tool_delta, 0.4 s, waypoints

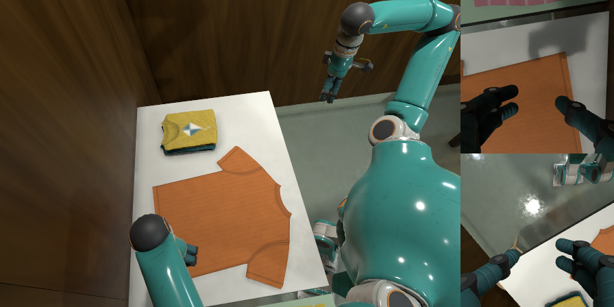R 289 612 595, 0 100 0, -35 0 -94, 42, tips 0 -30 146, 12 29 147, -12 29 147. L -158 727 128, 1 100 -1, -100 1 5, 43, tips 0 30 145, 12 -30 146, -12 -30 146. Base. Camera 1660, -2 85 52, 100 2 0

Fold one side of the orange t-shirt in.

R500500500500500500498t500501499i500499500m500499500 L522528545499500477490t500496499i500504499m500504499 B500500500
